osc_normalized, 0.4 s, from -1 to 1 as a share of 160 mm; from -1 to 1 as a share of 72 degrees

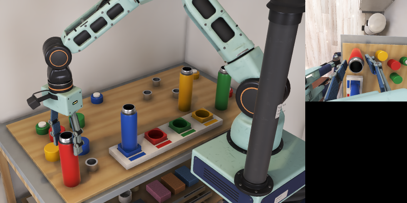R 387 377 161, 0 0 -100, 96 29 0, 68. Base. Camera -491 762 864, 67 -53 -52, -61 -79 1

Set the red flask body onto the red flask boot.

[-0.003, 0.003, 0.000, 0.000, 0.000, 0.000, 0.38, 0.000, 0.000, 0.000]
